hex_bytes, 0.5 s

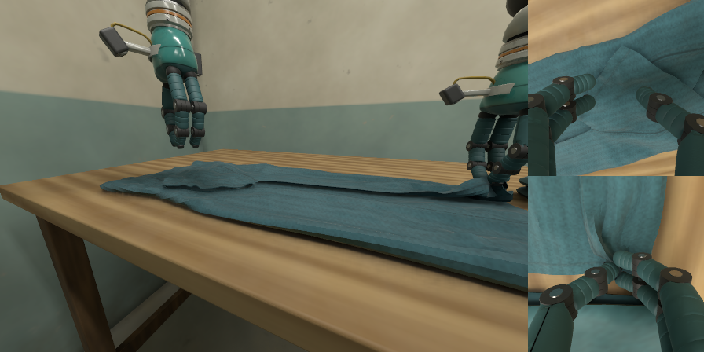R 349 66 263, 1 100 -1, 41 0 91, 0, tips 0 -6 146, 12 5 147, -12 6 147. L -138 15 305, -1 100 -4, -68 2 74, 39, tips 0 29 146, 12 -28 146, -12 -28 146. Base. Head 34 15. Camera 115, 0 26 97, 100 0 0

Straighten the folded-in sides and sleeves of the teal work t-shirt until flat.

800800800800800800FFF8008008008008008008008008007868938527DC79C468AFB800800800800800800800800800800800800800800
